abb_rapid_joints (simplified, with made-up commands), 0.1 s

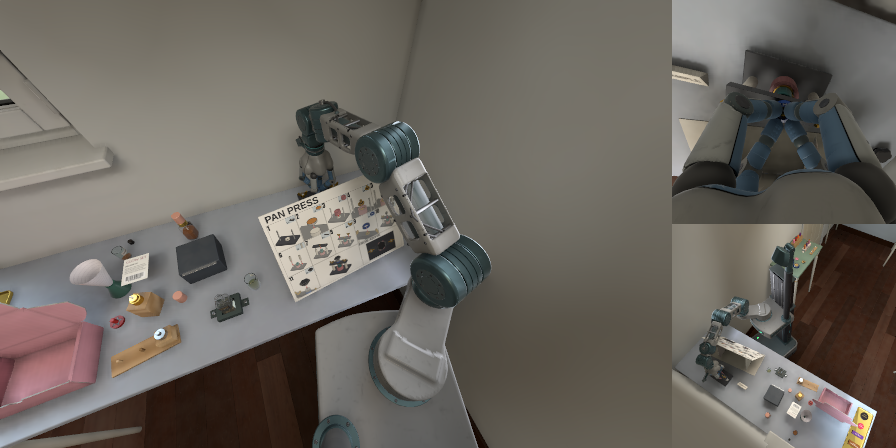R joints 33 -63 49 62 0 70 134, 634 159 921, 0 0 -100, -24 -97 0, 12, tips 0 -16 156, 14 0 155, 0 14 155, -15 0 155. Torso joints 593. Base. Head -6 54. Camera 12 156 1555, 58 -6 -81, -10 -100 0
MoveAbsJ [33.1,-62.9,49.0,61.6,0.0,69.7,134.0], v10, fine, tool0;
g_MoveTo 11.8;
Set_thumb [0.0,-16.3,156.1];
Set_index [13.6,0.0,155.0];
Set_middle [0.0,14.5,154.5];
Set_ring [-15.0,0.0,154.9];
Set_torso [592.6];
Set_base [0.0,0.0,0.0];
Set_head [-5.6,54.4];

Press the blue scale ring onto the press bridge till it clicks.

g_MoveTo 11.7;
Set_thumb [0.0,-15.2,157.3];
Set_index [13.8,0.0,157.2];
Set_middle [0.0,15.4,157.3];
Set_ring [-14.5,0.0,157.7];
